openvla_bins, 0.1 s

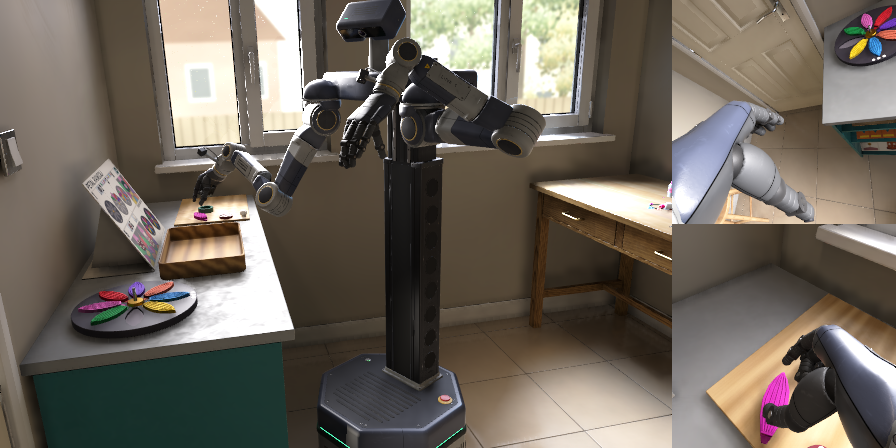R -508 -88 2025, -36 93 1, -55 -22 80, 35, tips 15 12 124, 15 81 125, 6 43 74, -10 41 66, -22 39 60. L 61 -145 1205, 4 96 28, 74 -21 63, 96, tips 15 12 123, 21 -106 124, 4 -106 125, -13 -107 122, -28 -104 102. Base. Camera 547, -4 -96 -28

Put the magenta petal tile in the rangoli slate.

128 128 128 128 151 137 91 128 128 128 128 128 128 128 128 128 128 128 128 128 128 128 128 128 128 128 128 128 255 128 128 128 128 128 128 128 128 128 128 128 128 128 128 128 128 128 128
